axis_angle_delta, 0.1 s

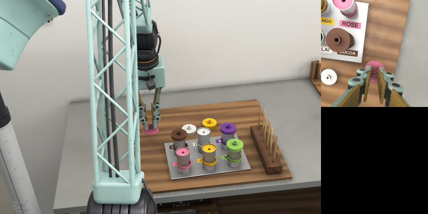R 569 104 123, 2 2 -100, -37 93 1, 15. Base. Camera -603 -329 1047, 78 26 -57, 27 -96 -7

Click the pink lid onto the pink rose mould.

position: -2.6 -3.6 2.6; rotation: -0.75 0.66 -0.04 1.3; gripper: 1.2
base: 0.0 0.0 0.0
